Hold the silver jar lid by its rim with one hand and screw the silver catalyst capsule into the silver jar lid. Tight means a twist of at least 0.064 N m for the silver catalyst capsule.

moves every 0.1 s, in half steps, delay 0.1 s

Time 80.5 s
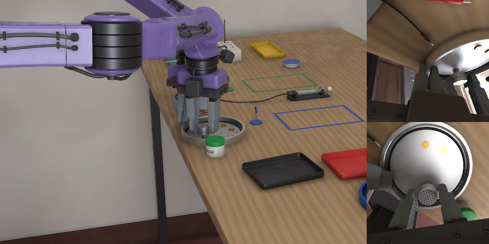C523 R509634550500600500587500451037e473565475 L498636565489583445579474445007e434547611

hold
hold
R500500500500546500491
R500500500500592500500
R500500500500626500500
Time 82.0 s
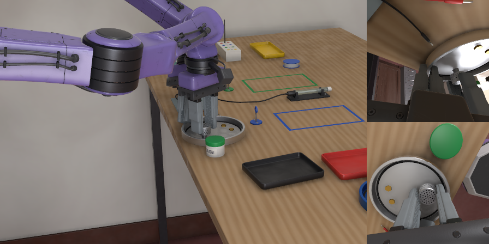C523 R508634550500600500425500434029e472572475 L498636565489583445579474445007e434547611

R500500500500632500500
R500500500500632500500e492528502
R500500500501626502500
R500500500501588502500
R500500500500544500500
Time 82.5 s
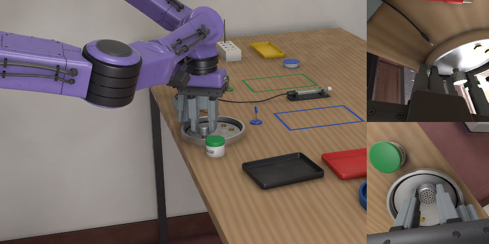C523 R508634550500600500408500540029e471578475 L498636565489583446579474445007e434547611

hold
hold
hold
R500500500500462500510
R500500500500426500508
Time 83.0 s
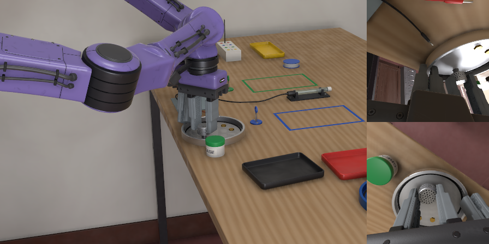C523 R509634550500600500418500557029e471579476 L498636565489583445579474445007e434547611

R500500500500398500500
R500500500500394500500
R500500500500392500500
R500500500500394500500
R500500500500392500500
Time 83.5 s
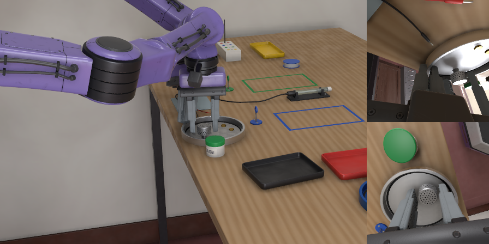C523 R508634550500600500400500491037e472575475 L498636565489583445579474445007e434547611

R500500500500394500500
R500500500501392502500
R500500500501400502500
R500500500500430500500
hold
